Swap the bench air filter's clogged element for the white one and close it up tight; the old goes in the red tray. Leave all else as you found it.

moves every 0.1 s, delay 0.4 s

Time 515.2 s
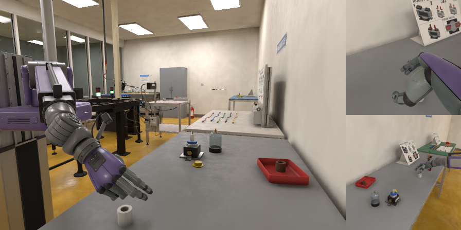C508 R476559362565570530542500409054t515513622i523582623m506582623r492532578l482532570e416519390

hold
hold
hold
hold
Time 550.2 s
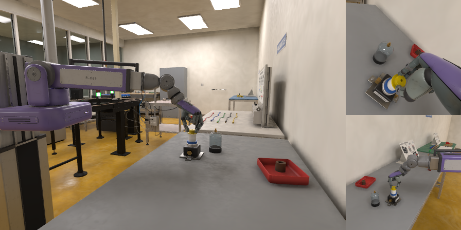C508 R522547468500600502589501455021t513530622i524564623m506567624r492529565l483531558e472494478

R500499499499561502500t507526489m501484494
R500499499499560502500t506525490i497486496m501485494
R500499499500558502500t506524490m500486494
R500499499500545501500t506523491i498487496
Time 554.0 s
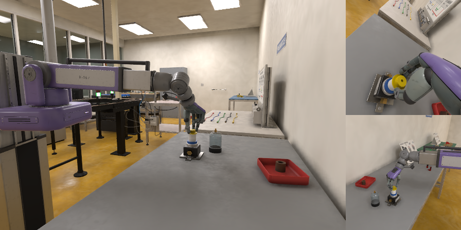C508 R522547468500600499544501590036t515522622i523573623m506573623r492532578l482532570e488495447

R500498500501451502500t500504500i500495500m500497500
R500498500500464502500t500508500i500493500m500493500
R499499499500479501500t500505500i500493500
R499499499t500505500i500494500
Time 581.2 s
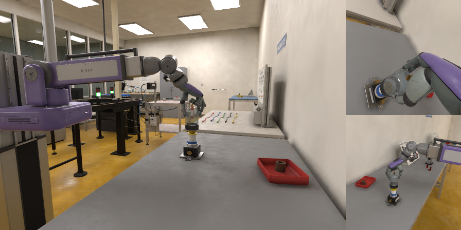C508 R522530468500600500595500532050t514513622i524578623m506578623r492529564l483531557e473483458

R499513500t502528493
R498509499
R499507500
R499505500
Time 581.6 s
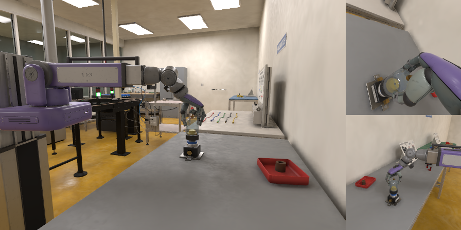C508 R523542468500600501595500532050t515513622i524579623m506579623r492529564l483531557e473491458

hold
hold
R499500500500507500500
R499500499500514500500
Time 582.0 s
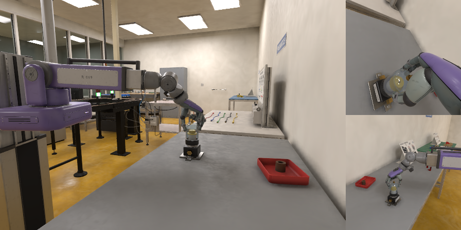C508 R522546469500600500595500532050t515514622i524579623m507579623r492529564l483531557e472494459

R499500499500524500500
R499500499500533500500
R498500500500544500500
R498500500499552500500t504528493
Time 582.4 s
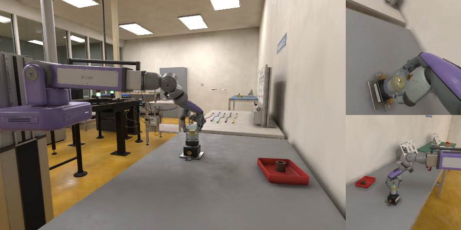C508 R522546469500600500596500527050t514514622i524579623m507579623r492529564l483531557e471494460

R498500500499557500500
R499500499499559500500t505529492i497483498m499482495
R499500500499560500500t504530492
R499500500499560500500
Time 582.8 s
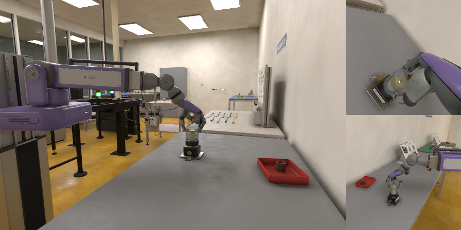C508 R522546468499600501598501478050t514514622i524579623m507579623r492529564l483531557e470494473

R499500500499560500500
R499500500500561501500
R500500500500560501500
R500499500500559501500t501530491i499482498
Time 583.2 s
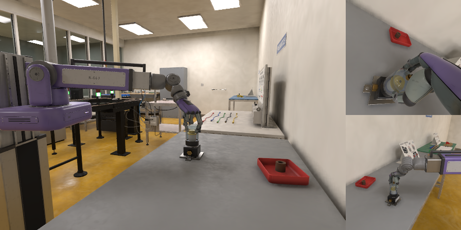C508 R522546468500600501552500415050t516514622i523579623m506579623r492529564l483531557e481494487

R500499500500548501500
R500499500500532501500
R500499500500517501500
hold
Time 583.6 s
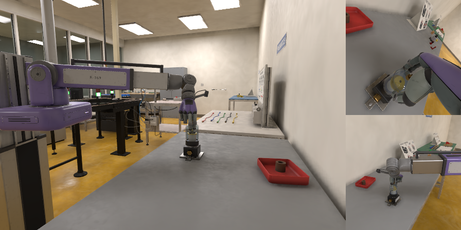C508 R522546468501600500473501404050t516514622i523579623m505579623r492529564l483531557e503494491

hold
Rt503528493i498483498
hold
Rt501516497i499491499m501490498
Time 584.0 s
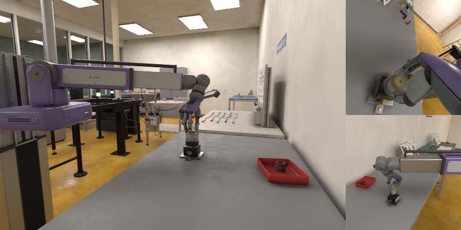C508 R522546468501600499438500422050t515514622i524579623m506579623r492529564l483531557e511495489

Rt500502500i500499500m500499500r500500499
Rt500499500i500501500m500501500r500501500
R500500499501499500500r499500500
R499500499501497500500i500501500m500501500r499500500
R499499499500492500500t500499500r500500499
R499499500500480500500t500496500i500504500m500504500r500500499
R499499499500464500500t500493499i500506500m500507499r500500505l500499505
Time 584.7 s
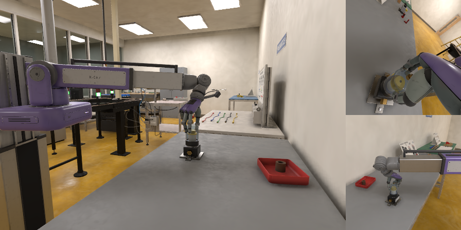C508 R522546468500600500438500422054t515513622i524582623m506581623r492529564l483531557e511495489

R499499499500451500500t500496499r500499506l500499507
R499499499500445499500t500499500i500502500m501503500r499501510l500500506
R498499500500444499500m501500500l500500506
R498499499500444499500r499502505l500502507
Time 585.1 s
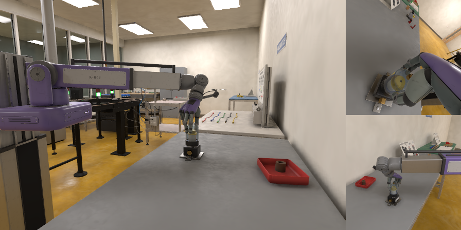C508 R522546468500600501460500408061t515509622i524585623m506585623r492529565l483531557e505494491

R498499499500444499500m500499500r500502504l500502507
R499499499500444499500
R499499499500444499500
R498499499501445499500
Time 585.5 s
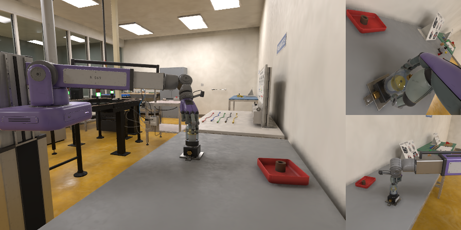C508 R522546468499600501534501406065t515508622i524587623m507588623r491530575l482531566e485494489

R498499499501445499500l500500501
R499499498501445498500
R500499498501444498500
R500498498502444499500
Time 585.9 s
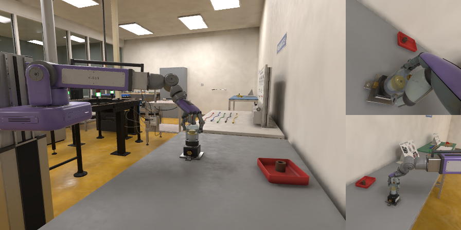C508 R522546469498600500590501456064t515508622i524587623m506587623r492532578l482532570e471494476

R500498499502444500500
R500498499502444500500
R500499499502444500500
R500499499502444500500
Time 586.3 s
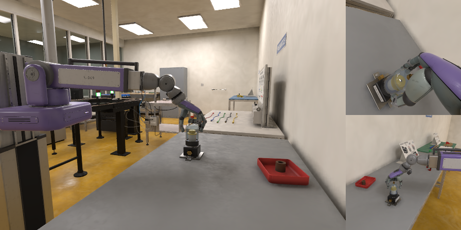C508 R522546469499600499596501530064t515508622i524587623m506587623r492532578l482532570e472494460

R500499499501444501500
R500499499501444501500
R500499499501444501500
R499499499501444501500
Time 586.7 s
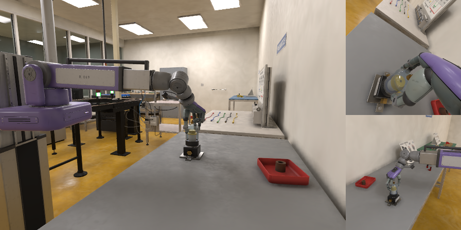C508 R522546468501600499549501587064t515508622i524587623m506587623r492532578l482532570e487494448

R499498500500450501500t500503500i500497500m500497500
R500498500500462502500t500507500i500495500m500493500
R500498500500476502500m500495500
Rt500503500i500495500m500495500
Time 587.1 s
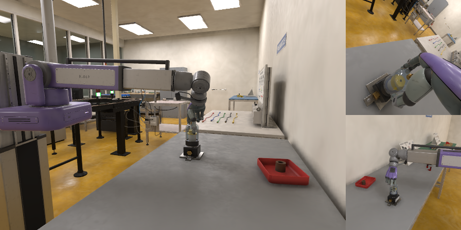C508 R522546468501600500475501597064t515508622i524587623m506587623r492532578l482532570e507494447

Rt500499500i500495500m500501500
Rt500503499i499497500m500497499
R499499499500505500500t501522495i499488499m500488497r500499496l501500498
R499499499500516500500t503539487i498479497m499478494l501499496
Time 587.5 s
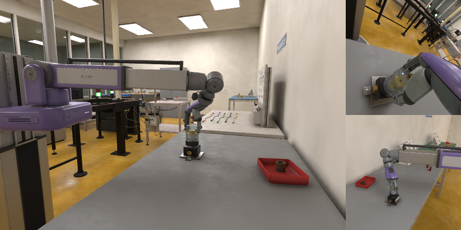C508 R522546468500600500441500581055t515513622i524583623m506582623r492532578l482532570e517494451

R499499499500530500500t504544483i498475496m499476493r500499496
R499499499500545500500t505544483i497473495m499474492r500499496l502499496
R499499499500555499500t505545482r500499496l502500496
R499499500500559499500m500474492r500499496l501500496
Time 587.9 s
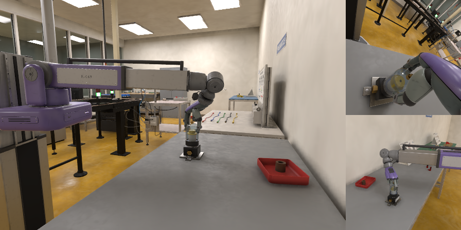C508 R522546468500600500448500585051t515515622i524580623m506581622r492531576l482532568e515495450

R499499499501559499500t504543483i497475496m500476493r500499496l501499496
R499499499501560499500t503538487i498479497m500478495r500499496l500499496
R499499499500560499500t502531490i498483498m499483496r500499496l500500496
R499500500500559499500t502523494i498486499m499486497r500499496
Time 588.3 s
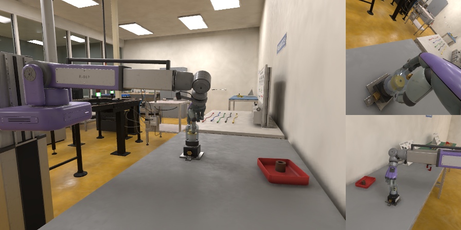C508 R522546468499600499514501599050t515515622i524580623m506580622r492530572l484531563e498494446

R499500500500559499500t502517496i498490499m499489498r500499496
R499500500499559499500t501514497i498491499m500491498r500500496l500500498
R499500500499557499500
R499499500499557499500t501521495i498488499m500488497l501500500
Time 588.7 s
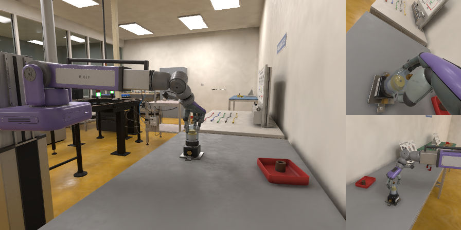C508 R522546468498600500582501558050t515515622i525580623m507580623r492529568l483531558e478494453

R499499500499556499500t503532490i498482498m499481495l501500502
R499499500499558499500t505543484i498476496m499476493r500501498
R499499499498560500500t505545482i497475496m499475492l500500501
R500499499498560500500i497474495m499474492
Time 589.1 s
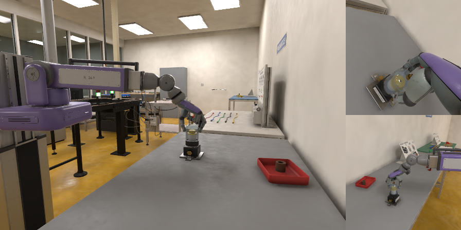C508 R522546468499600501598501482051t515514622i524580623m507581623r492529565l483531556e469494469

R500499499499559501500t505543483i497475496m499475493r499500498
R499499499499560501500t504541485i498477497m500477494
R499499499499560501500t503535488i498480497m500480495l501500500
R499499500499560501500t502528492i498485498m500484496
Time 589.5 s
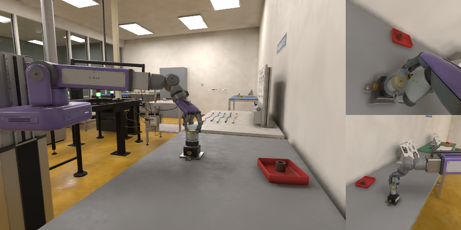C508 R522546468500600501556501417049t515515622i524579623m506580622r492529564l483531557e478494485

R500499500499555501500t502521495i498489499m500488498
R500499499500543502500t501515497i498491500m501491499
R499499499500528502500t501511498i499493500m501492499
R499499499500513501500t502512498i499492500
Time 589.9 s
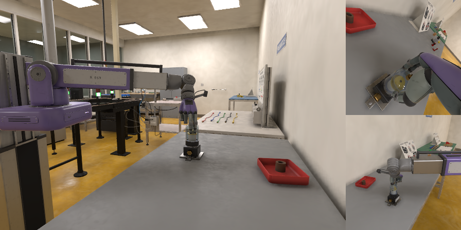C508 R522546468502600501477501403050t515515622i524579623m506580623r492529564l483531556e499494492

Rt503522495i499488499m500487497l501500502
Rt504536488i498480497m499480494r500501500l501500503
Rt506547480i497473495m499473491l501500502
Rt505544484i497476496m499476493r500500499l500500501
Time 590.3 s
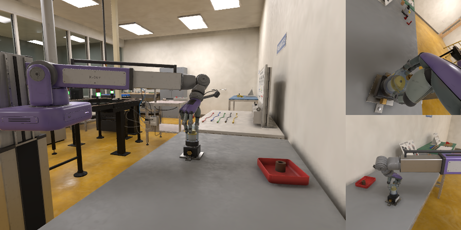C508 R522546468501600500439500421052t514514622i524580623m507580623r492529564l483531556e511495489

Rt502521496i499490499m500489498r500500499
R499499500500501500500t500499500i500501500m500501500l500500499
Rt500499500
Rt500498500i500501500m500501500
R499499499500496500500
R499499499500490500500t500498500i500501500m500501500
R499499499500475500500t500494499i500506500m500506500r500500502l500500502
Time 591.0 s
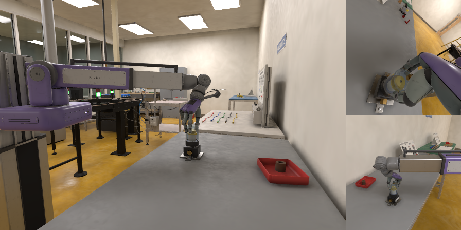C508 R522546468500600500438500422052t515514622i525581623m506581623r492529565l482530557e511495489

R499499499500459500500i499507500r500499506l501499505
R498499499500448500500t500497500i499504500m500504500r499500507l500501509
R498499500500445500500r499499506l500501506
R499499500500445499500t500501500r499500505l500502508
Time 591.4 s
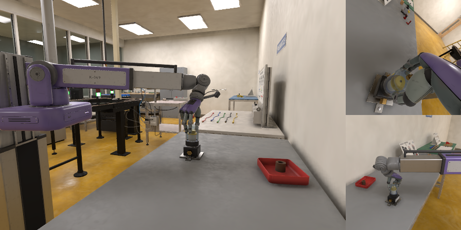C508 R522546468500600500446500416056t515511622i525582623m506583623r492529564l482530557e508495491

R499499499500444499500r500501503
R498499498500444499500r500501503l500501506
R498499499500444499500r500501502l500501502
R498499499500444498500r500501502l500501502
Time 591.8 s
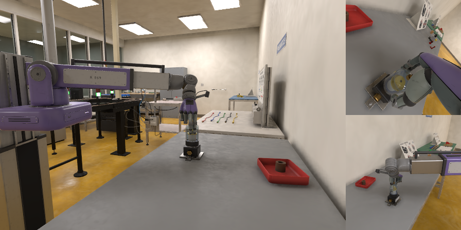C508 R522546469499600501511501401065t515507622i524587623m506588623r492529572l482531564e488494491

R499499499501444498500l500501502
R499499498501444499500r500501501
R499499498501445499500
R500499498501445499500
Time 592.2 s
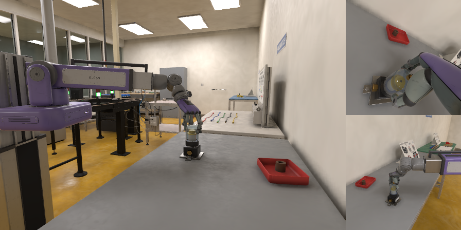C508 R522546469498600500577501436065t515508622i524587623m506588623r492530577l482532569e473494479

R500499498501444499500
R500498498502444499500
R500498499502444500500
R500499499502443500500
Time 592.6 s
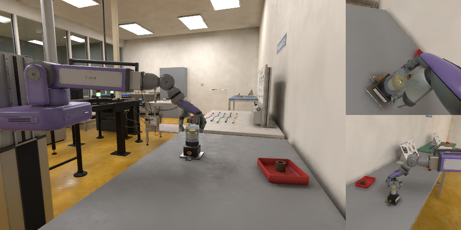C508 R522547469499600499600501507065t515508622i524587623m506588623r492531578l482532570e470494463

R500499499501443500500
R500499499501445501500
R500499499501444501500
R500499499501444501500
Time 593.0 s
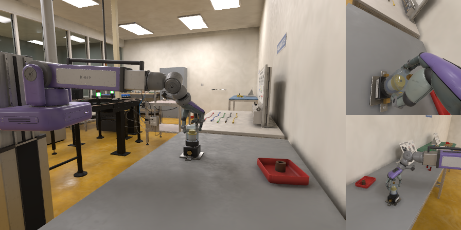C508 R522546469500600499567501574065t515508622i524587623m506588623r492531578l482532570e484494449

R500499499501444501500
R499498500500453502500t500503500i500497500m500496500
R499498500500466502500t500507500i500493500m500492500
R499499500500481501500t500510500i500491500m500493500
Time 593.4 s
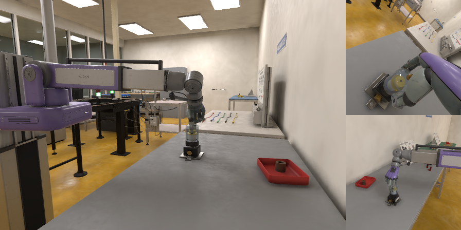C508 R522546468501600499497501600065t515508622i524587623m506588623r492531578l482532570e504495446

Ri500497500m500495500
R499499499t500499500i500501500m500498499
Rt501517497i499491500m500489497r500499497l501499498
R499499499500508500500t503535490i498481498m499480494r500499496l501499496
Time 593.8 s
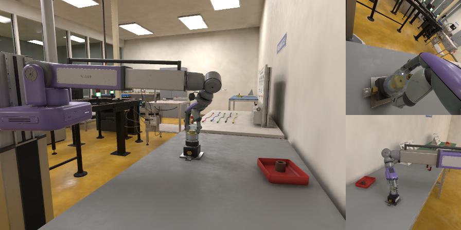C508 R522546468501600500444500583056t515512622i524583623m506583623r492531578l482532570e516495451

R499499499500520500500t504544484i498475496m499475492l502499496
R499499499500535500500r500499496l502499496
R499499499500549500500t504545482i498475496m500473492r500499496l502500496
R499499500500557500500r500499496l501499496
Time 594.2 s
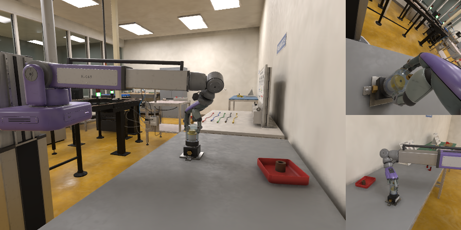C508 R522546468500600500441500581052t515514622i524581623m506581623r492531577l482532569e516495451

R499499499501560499500t504544482m499474492r500499496l501499496
R499499499501560499500t505540485i497478497m498476493r500499496l500499496
R499500499501559499500t504533490i497483498m498480495r500499496
R499500499500560499500t503525493i498486498m500484496r500499496l500500498
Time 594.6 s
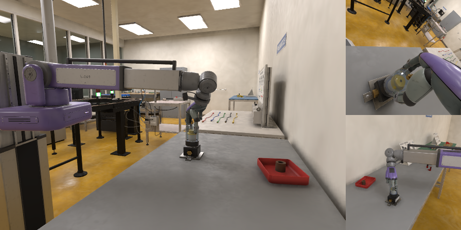C508 R522546468500600499490501599050t515515622i524580623m507580623r492530573l484531564e501494446

R499500499500560499500t501520495i499489499m500487497r500499496l501501498
R499500499500559499500t500516496i499491499m500489498r500500496
R499500500500557499500t500515497l500501499
R499499500499557499500t500519495i498488499m500486497
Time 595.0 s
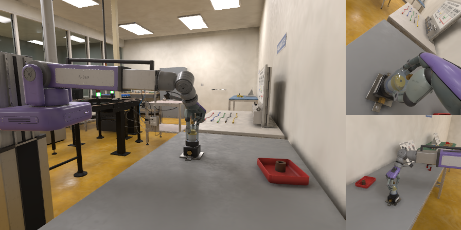C508 R522546468499600500565501576050t516515622i524580623m506580623r492528569l483530559e480494451

R499499500499556499500t502530491i498482498m500481495r500501498
R499499500499558499500t503539486i498478497m499476493r500501498
R500499499498559500500t504541485i498476497m499475493r500501497
R500499499498560500500t504541484m499474492
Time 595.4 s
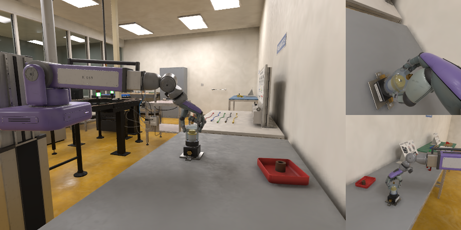C508 R522546468499600501600501506051t515515622i524581623m506581623r492528566l483531557e470494466

R500499499498560500500t504541485i497477497m499475493
R499499499499560500500t504538486i497480497m499478493
R499500499499560501500t504534489i497483498m499480495l501500500
R499500499499560501500t503528492i498485498m500483496
